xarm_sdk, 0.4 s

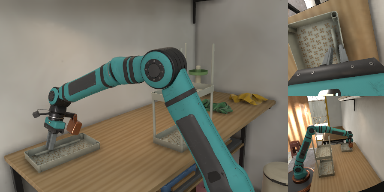R 902 67 29, 9 34 -94, 96 -27 0, 21. Base. Camera -16 685 518, 53 -81 -26, -84 -54 -4
arm.set_servo_cartesian([901.9, 66.8, 29.4, -179.9, -20.5, 74.6])
arm.set_gripper_position(159)
base.move(0.0, 0.0, 0.0)

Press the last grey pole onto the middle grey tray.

arm.set_servo_cartesian([896.6, 68.1, 19.6, -179.9, -20.5, 74.6])
base.move(-0.1, -0.2, 0.0)
